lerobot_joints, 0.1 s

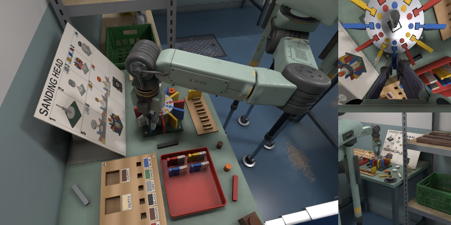R joints -39 102 85 85 79 96 95, 790 -41 881, 0 0 -100, -61 79 0, 7. Torso joints 587. Base. Camera 939 286 1392, -34 -51 -79, -83 56 0
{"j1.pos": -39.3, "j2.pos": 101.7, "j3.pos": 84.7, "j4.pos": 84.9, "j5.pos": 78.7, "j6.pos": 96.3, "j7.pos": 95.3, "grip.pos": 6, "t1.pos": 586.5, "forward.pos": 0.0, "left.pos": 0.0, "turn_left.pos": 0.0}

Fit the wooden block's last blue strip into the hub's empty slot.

{"j1.pos": -39.2, "j2.pos": 101.8, "j3.pos": 84.7, "j4.pos": 84.8, "j5.pos": 78.6, "j6.pos": 96.3, "j7.pos": 94.9, "grip.pos": 18, "t1.pos": 586.6, "forward.pos": -0.1, "left.pos": 0.0, "turn_left.pos": 0.0}
